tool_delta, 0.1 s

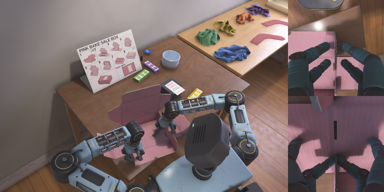R 185 1077 745, -6 99 14, -92 -1 -39, 112, tips 19 -69 130, 19 68 130, -19 7 127, -19 -7 127. L 13 1024 539, 0 100 0, -92 0 -39, 19, tips 18 18 131, 19 -18 131, -19 -18 131, -19 18 131. Base. Camera 1093, 5 73 68, 100 -7 0

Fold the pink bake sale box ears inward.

R503498513501500501493t502502500i500491504m500489495r500511495 L499499500500500500503t500504500i500496500m500503500r500497500 B500500500
